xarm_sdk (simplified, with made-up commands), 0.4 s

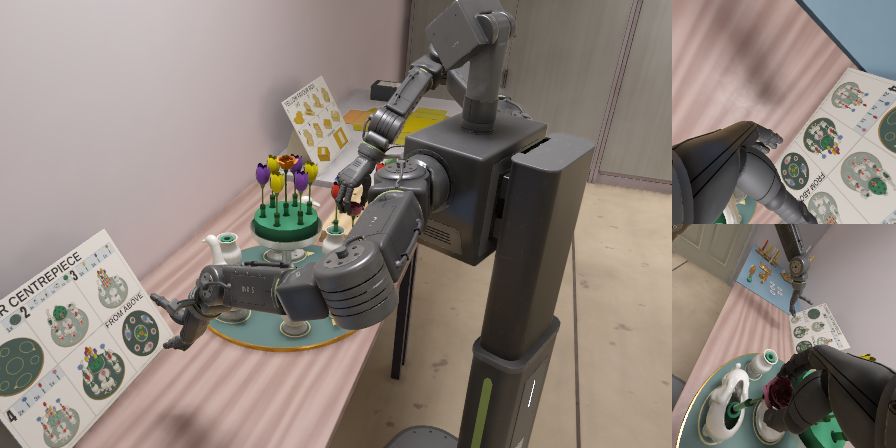R 316 36 237, 3 0 -100, 13 99 0, 35, tips 13 14 104, 20 62 105, 5 63 105, -9 35 49, -18 35 44. L 359 543 165, 96 17 -22, 21 3 98, 81, tips 13 12 103, 17 -91 104, 4 -92 105, -11 -92 102, -23 -90 84. Base. Camera -456 1015 864, 57 -67 -48, -75 -66 3
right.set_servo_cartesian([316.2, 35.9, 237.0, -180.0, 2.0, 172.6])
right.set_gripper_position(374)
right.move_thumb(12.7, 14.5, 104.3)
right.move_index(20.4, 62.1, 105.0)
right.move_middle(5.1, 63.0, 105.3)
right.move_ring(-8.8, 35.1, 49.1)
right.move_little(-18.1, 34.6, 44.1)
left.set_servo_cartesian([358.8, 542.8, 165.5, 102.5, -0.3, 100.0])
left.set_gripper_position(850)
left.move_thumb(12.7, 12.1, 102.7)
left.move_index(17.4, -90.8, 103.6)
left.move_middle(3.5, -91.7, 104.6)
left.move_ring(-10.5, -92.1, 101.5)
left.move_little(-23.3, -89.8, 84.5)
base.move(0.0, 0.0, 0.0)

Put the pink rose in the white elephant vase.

right.set_servo_cartesian([315.9, 35.9, 223.7, -180.0, 2.1, 172.6])
right.set_gripper_position(221)
right.move_thumb(12.7, 20.3, 103.6)
right.move_index(20.3, 59.8, 104.7)
right.move_middle(4.9, 59.7, 104.7)
right.move_ring(-9.0, 35.3, 49.0)
right.move_little(-17.8, 34.6, 44.0)
left.set_servo_cartesian([358.8, 542.5, 165.6, 102.4, -0.3, 100.0])
left.move_thumb(12.8, 12.2, 102.8)
left.move_index(17.4, -90.8, 103.7)
left.move_middle(3.6, -91.0, 104.5)
left.move_ring(-10.5, -92.2, 101.5)
left.move_little(-23.4, -89.7, 84.6)
base.move(0.1, 0.0, 0.0)
